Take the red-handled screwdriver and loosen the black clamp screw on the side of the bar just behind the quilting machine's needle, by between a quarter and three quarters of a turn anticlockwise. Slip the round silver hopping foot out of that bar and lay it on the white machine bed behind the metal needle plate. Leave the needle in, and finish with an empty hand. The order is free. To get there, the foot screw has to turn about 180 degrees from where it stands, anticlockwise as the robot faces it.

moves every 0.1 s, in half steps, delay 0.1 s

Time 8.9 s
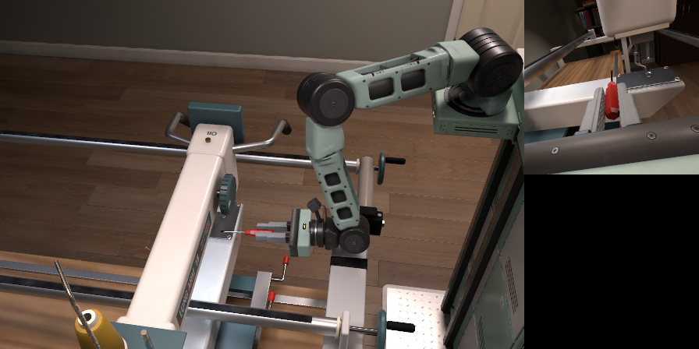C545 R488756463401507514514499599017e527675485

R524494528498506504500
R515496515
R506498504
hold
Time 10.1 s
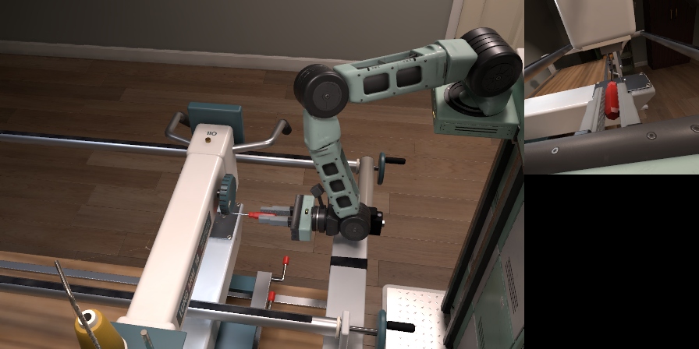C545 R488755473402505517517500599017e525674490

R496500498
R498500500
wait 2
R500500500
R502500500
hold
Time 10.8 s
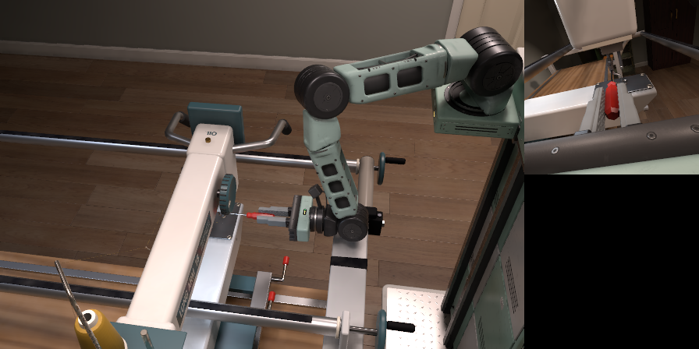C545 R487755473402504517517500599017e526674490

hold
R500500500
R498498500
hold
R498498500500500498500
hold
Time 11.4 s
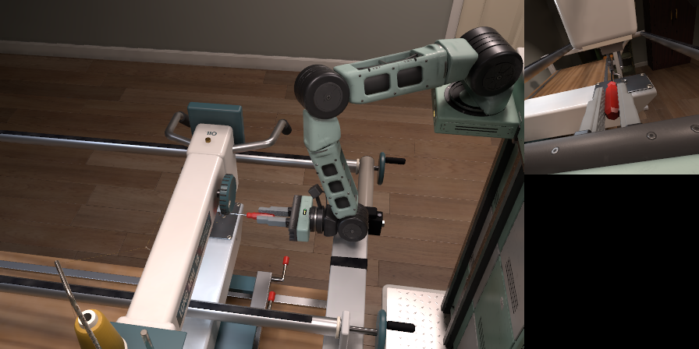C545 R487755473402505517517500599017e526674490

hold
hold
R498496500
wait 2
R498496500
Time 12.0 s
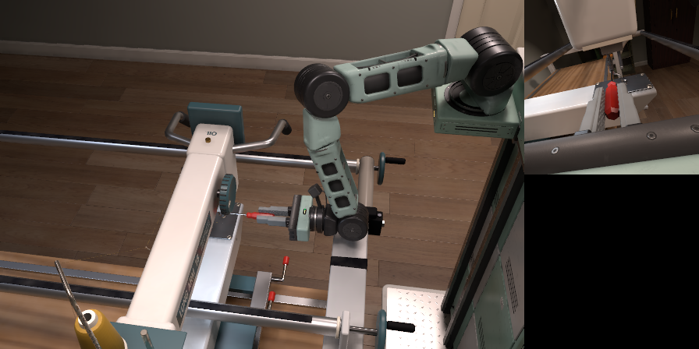C545 R487755473402506517517500599017e526674490

hold
hold
R500494500
hold
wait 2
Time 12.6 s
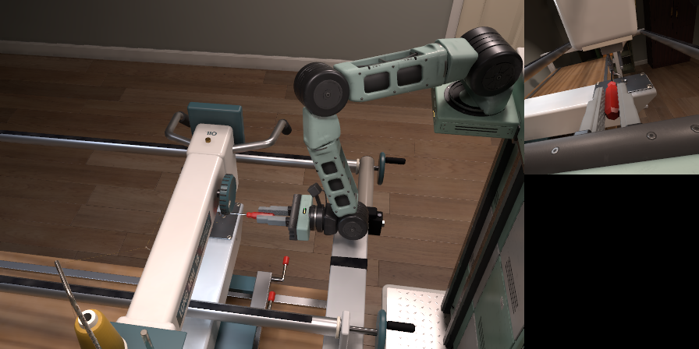C545 R487755473402506517517500599017e525673491

hold
R498498500504500502500
R496500500508500501500
R496500500520500500500
R496500500535498495500
R496498502541498493500
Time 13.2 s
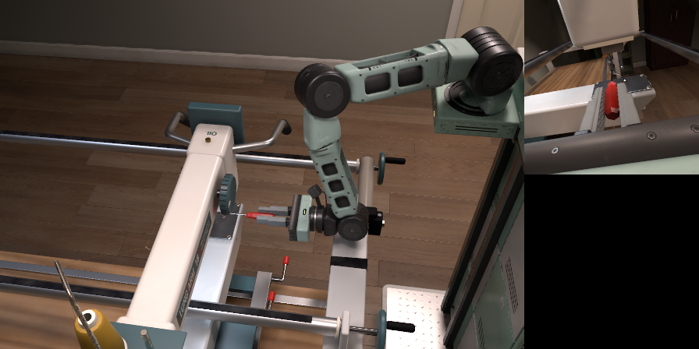C545 R487755473402505517517490598017e526673488

R496498502541498493500
R496498502541496493500
R496498502541496493500e511490467
R496498502541498493500
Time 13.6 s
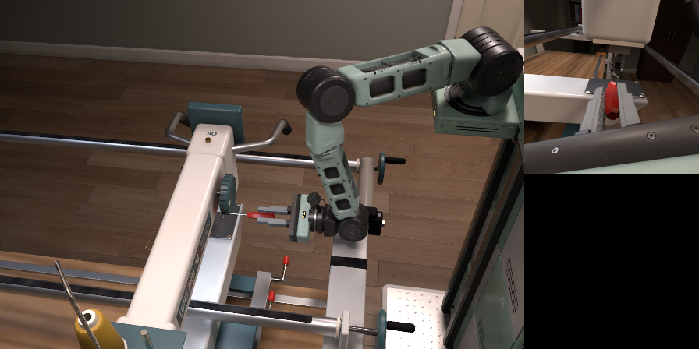C545 R487755473402505517514462591017e528671482

R496498502541498493500
R496498502541498493500
R496498502539498493500
R496498502524498496500
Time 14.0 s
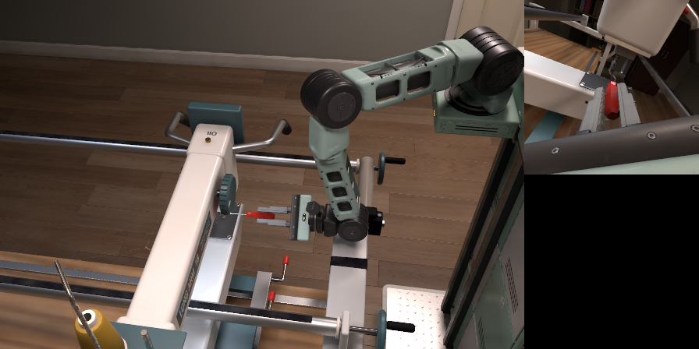C545 R487755473402505517510437577017e530669476

hold
hold
hold
R496498500518500497500
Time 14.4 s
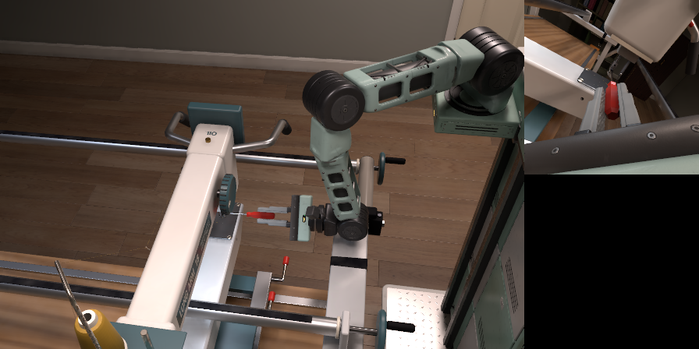C545 R487755473402505516508431572017e530669475

R496500500537498493500
R496500500551498492500
R498500500559496491500e519496459
R498500500565496487500
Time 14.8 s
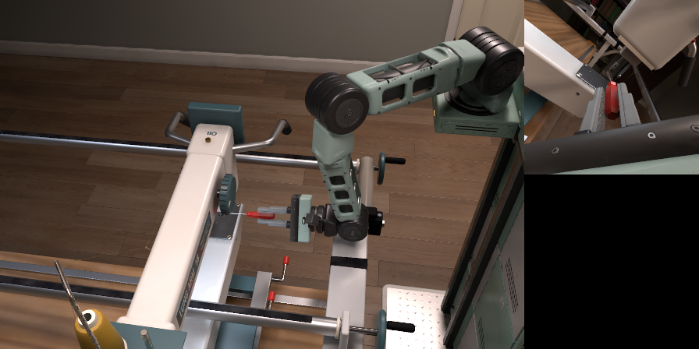C545 R487756473402505517504413550017e533669469

R498498502569496485500
R498500502571496488500
R498500502571496488500e528500454
R498500502573496486500
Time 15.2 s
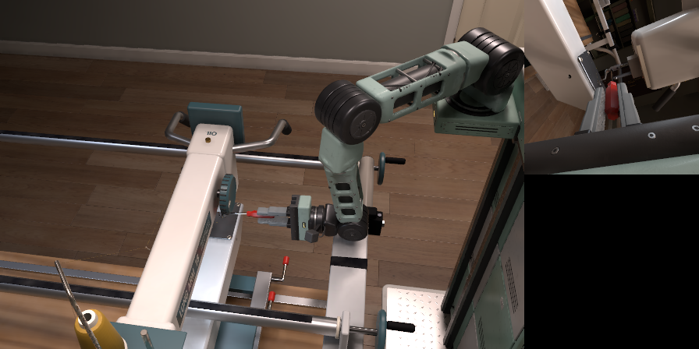C545 R487756473402505517495400501017e538668460

R498498502573496486500
R498498502573496488500
R498500502573496488500
R498498502571496488500
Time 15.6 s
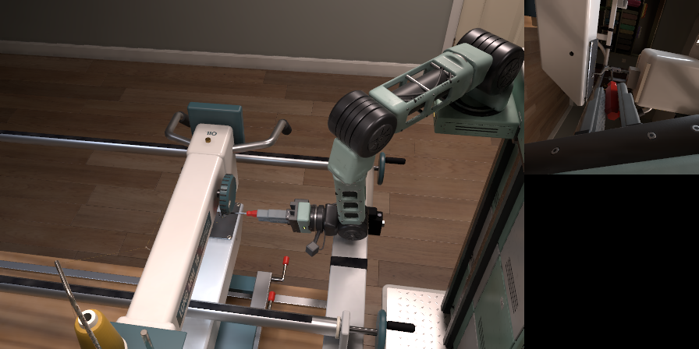C545 R487756473402505517487414450017e544668452

R498498502573496486500
R498498502573498486500e533508462
R498500500573498488500
R498498502573496488500
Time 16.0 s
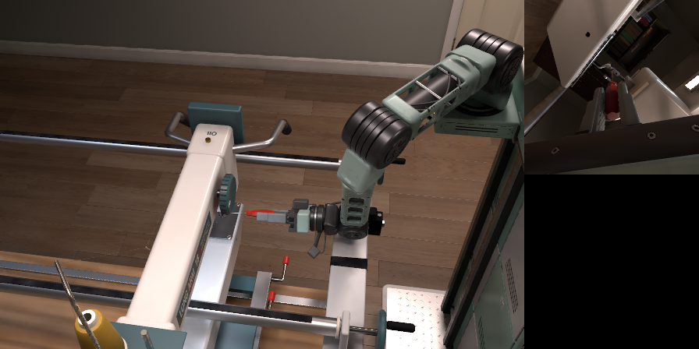C545 R487756473402505517482453413017e551670444

R498498502569496487500
R498498502553498490500
R498500502533498495500
R498500502516498497500
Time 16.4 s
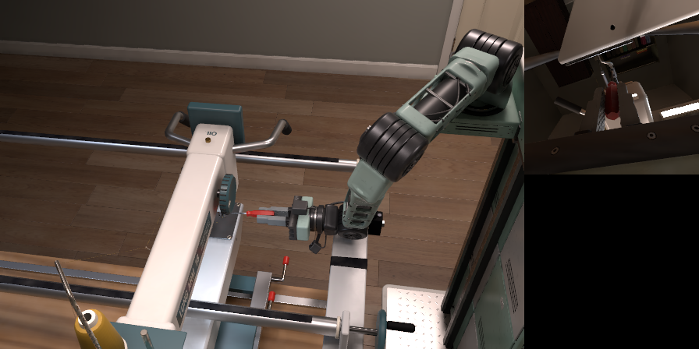C545 R487755473402505517483495402017e555671440

R498498500506500498500
R496498500
hold
R498500500498500500500
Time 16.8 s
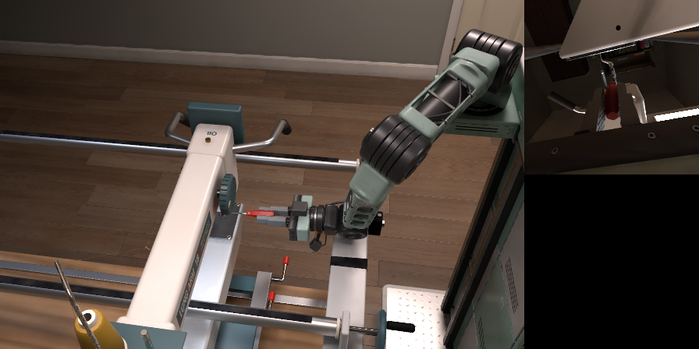C545 R487755473402505517483500401017e556671439

R504498496494500502500
R509498489484500503500
R506498476465502505500
R497496466447504510500
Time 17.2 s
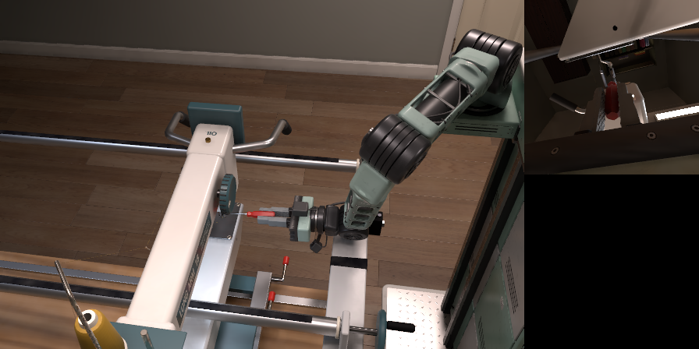C545 R488755471402506517482486402017e555670440

R487494457431504513500
R484496453419504516500e480486521
R478494450415504515500e482490519
R472494452415504515500e476492526
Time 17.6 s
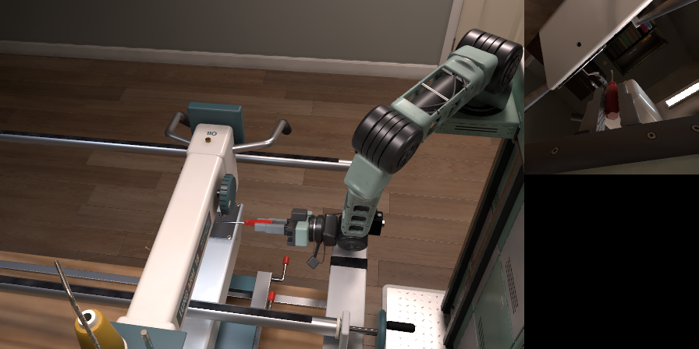C545 R485755462402505518483441421017e551667444

R464494453417504516500e469496534
R457494459417504516500e471502532
R455494458415504515500
R459498459415504515500
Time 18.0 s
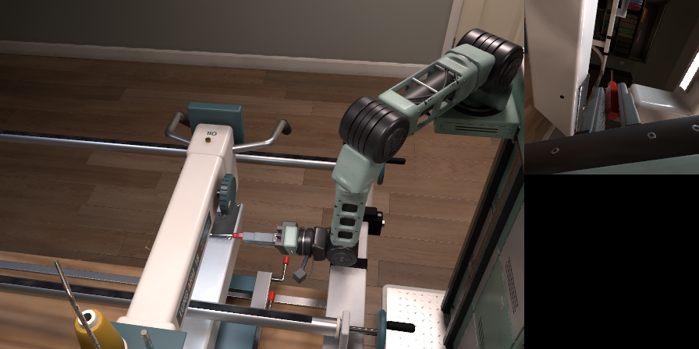C545 R476754452402505518490404473017e545667451

R467504457415504513500
R475510458413502513500
R477512458415502513500
R477512458415502513500
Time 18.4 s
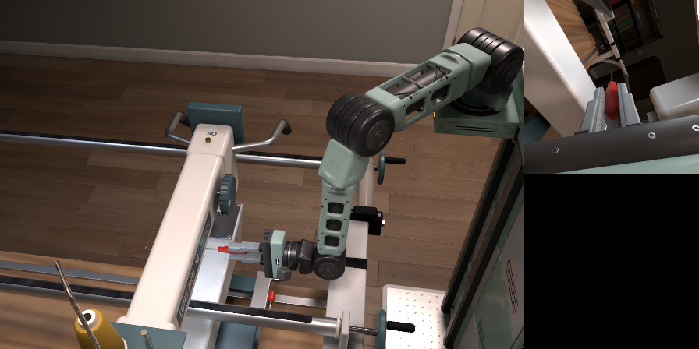C545 R469755443402507517500407537017e540671458

R477512464415500511500e484526521
R478514472415500511500
R478512476419500512500
R477510480425498512500
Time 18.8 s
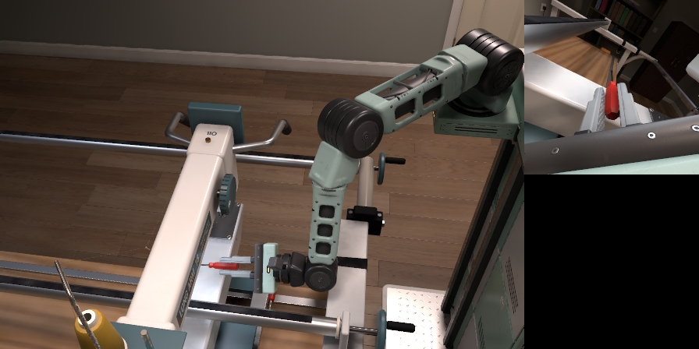C545 R464759436401508513507447584017e536678463

R481508482435498511500
R483508485445498510500
R485510485459500507500
R491516485474500504500
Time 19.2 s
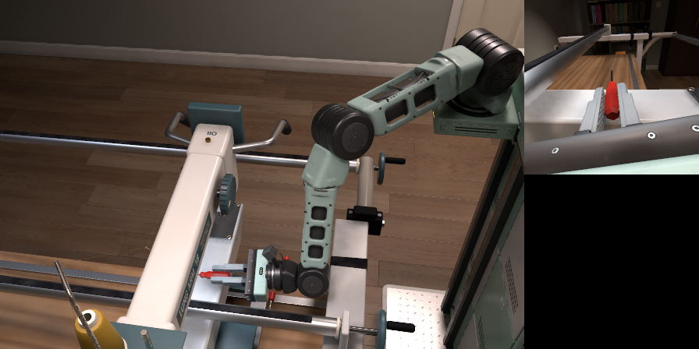C545 R459761433401506509508491599017e535685467

R493518487486500503500
R495518490496500502517
R498510494
hold
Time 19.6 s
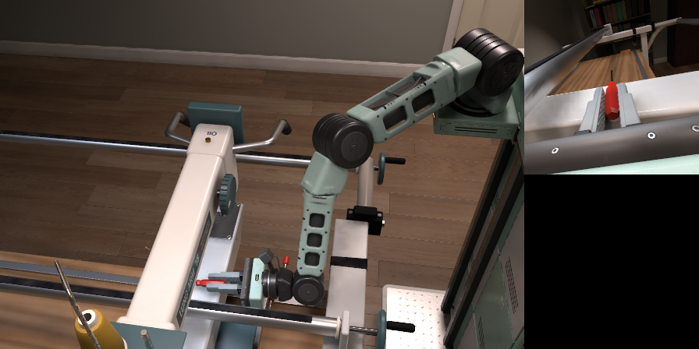C545 R457765430401505509509500600017e536690466

hold
hold
R502498500
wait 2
R514480501e498478496
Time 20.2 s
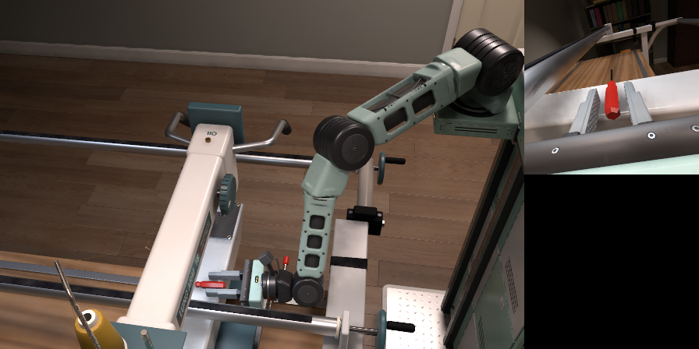C545 R458765430401505509509499600034e536690466

R524464504500502500500e496454498
R519466516500510494500
R510480531501518490497
R503486542503526486500
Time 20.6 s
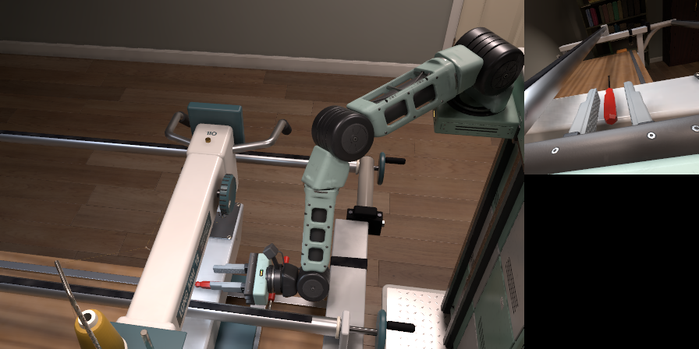C545 R461759433402509515515499599034e534682467

R500490548505532484500
R500492552505532484500
R502492550503532484500
R502492548503532484500
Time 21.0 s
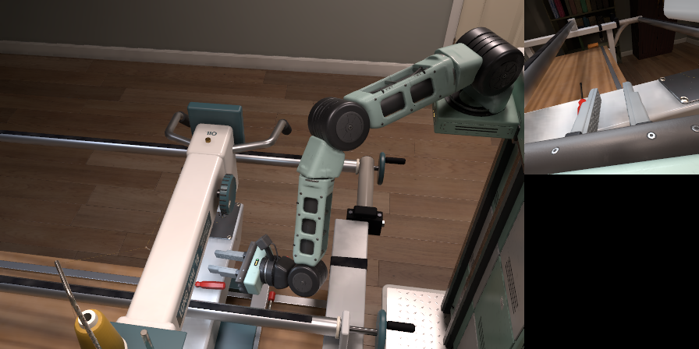C545 R460758444409519538537492593031e533679470

R504492548503532484500
R512496549499534490500
R518500552492538495500
R524506550488538499500
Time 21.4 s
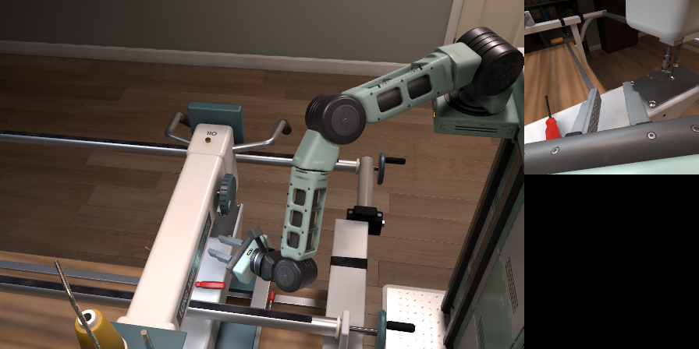C545 R462758455424527559559490580031e531679473

R526506546488538503500
R527508544488536503500
R525508540490532503500
R517504535492526503500
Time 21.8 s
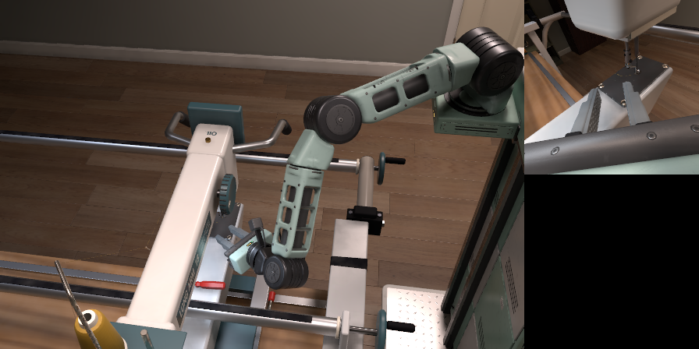C545 R467759465441532574578497563031e530682476

R511504533494520502500
R499506532496512500500
R490506527
R491502515
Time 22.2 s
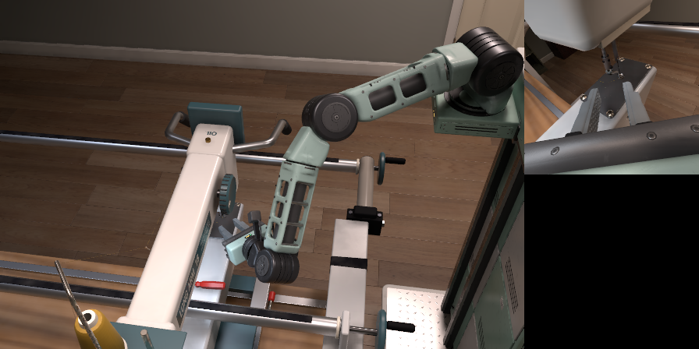C545 R467761471449534579584499555031e529684480

hold
R502498500
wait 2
R497496508
R491498517
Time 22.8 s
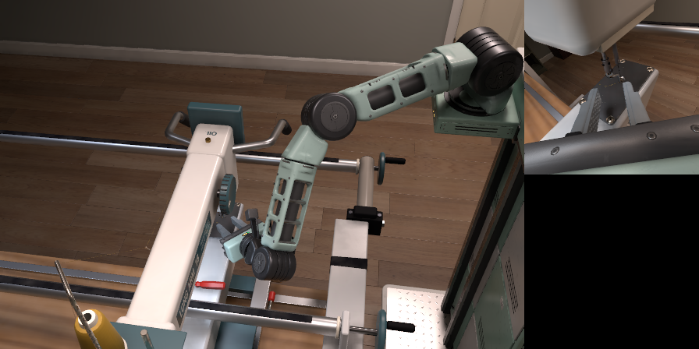C545 R466761473449534579584499555031e529683481

R488498523
R488498523
R490496519
R493498515
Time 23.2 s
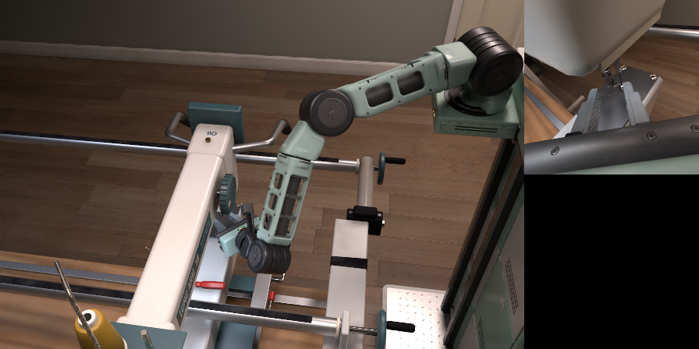C545 R463761478449534579584499555031e528683484

hold
hold
R502498500500500502497
hold
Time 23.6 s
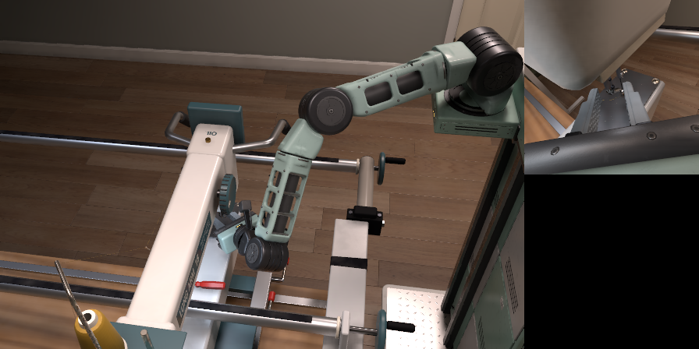C545 R463761478448534579584500555031e528683484

hold
hold
R502498498500500500497
hold
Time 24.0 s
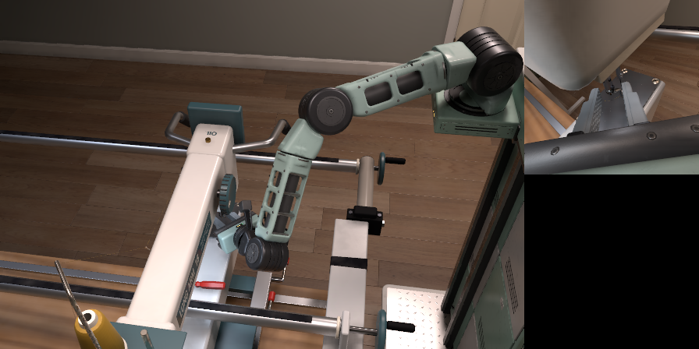C545 R463761478448534579584500555025e528683484

R502498498500500500497
hold
R504498500500500500497
hold
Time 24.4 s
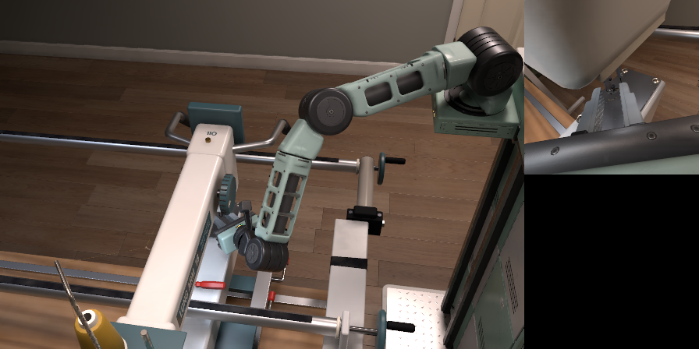C545 R463761478448534579584500555019e528683484

R502496500500500500497
hold
R502498500500500500497
R502498500
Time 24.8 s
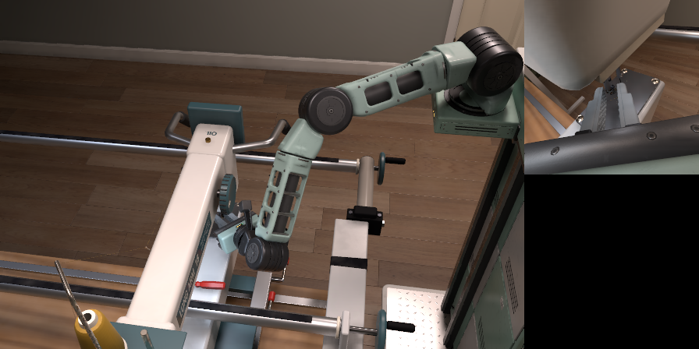C545 R463761478448534579584500555013e528683484

R502498500500500500497
hold
R502498500500500500497
hold
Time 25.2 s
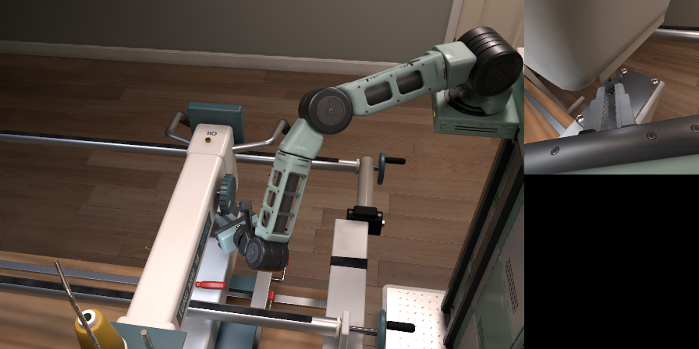C545 R463761478449534579584500555010e528683484

hold
hold
R502500500504500504500
R502500500508500507500
R502502500509500507500
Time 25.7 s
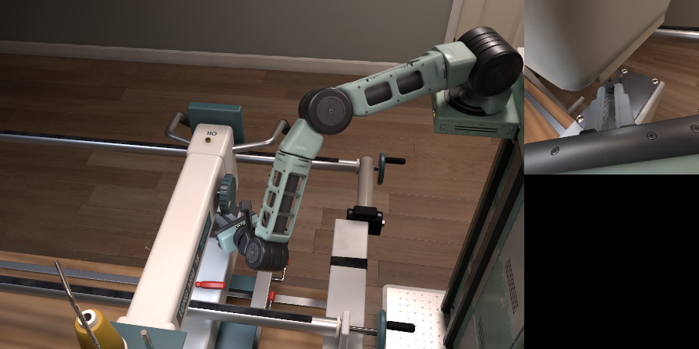C545 R463761479448532579584500555010e528684483

R500502500510500505500
R500504502510500505500
R502504500508500505500
R500500494504500504500
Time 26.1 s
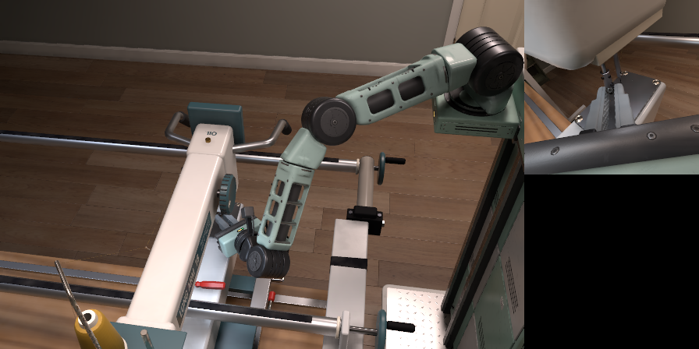C545 R462762479447524581584499555010e530689480

R499498486
R502496480
R502494478
R500492478
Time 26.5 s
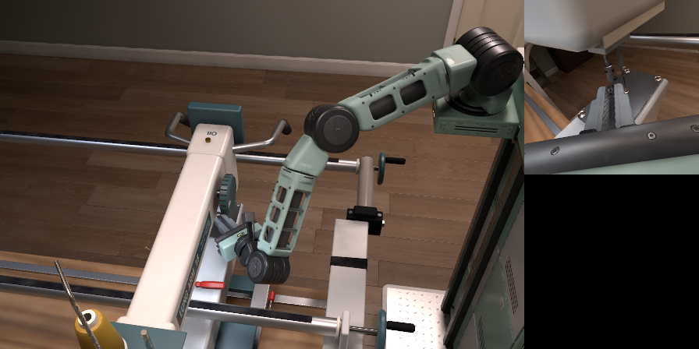C545 R462762476447523582584500555009e531691477

R500492480
R501494488
hold
hold
